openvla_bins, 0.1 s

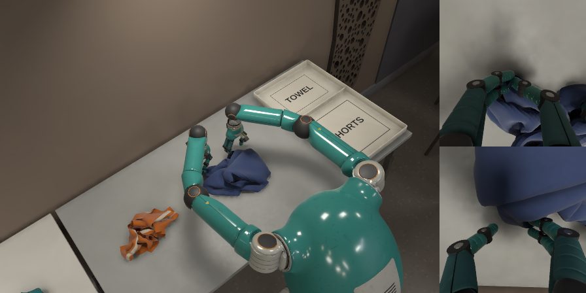R 74 3 1962, 7 63 77, -72 57 -40, 50, tips 0 -34 145, 12 34 146, -12 33 147. L -71 96 1911, 7 63 78, 68 -60 42, 0, tips 0 4 142, 12 -6 145, -12 -7 144. Base. Camera 2367, -7 -63 -77

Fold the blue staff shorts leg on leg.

128 130 130 128 128 128 105 128 128 128 128 128 128 128 128 128 128 128 128 128 128 128 0 128 128 128 128 128 128 128 128 128 128 128 128
